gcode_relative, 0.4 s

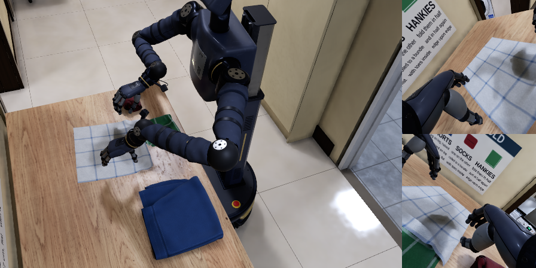R 423 -27 873, 36 15 -92, 90 21 39, 35, tips 15 22 124, 21 71 126, 4 72 125, -12 72 122, -28 74 110. L 485 230 882, -3 -2 -100, -93 37 2, 90, tips 15 6 124, 21 -99 126, 4 -100 125, -13 -99 122, -28 -100 105. Base. Camera 552 1165 2046, -25 -62 -74, -95 31 6

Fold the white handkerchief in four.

T1 G91 G1 X1.2 Y0.3 Z1.7 A0.0 B0.1 C0.0 S34.7
T2 G91 G1 X0.5 Y-0.8 Z0.3 A-0.2 B-0.1 C0.2 S89.5
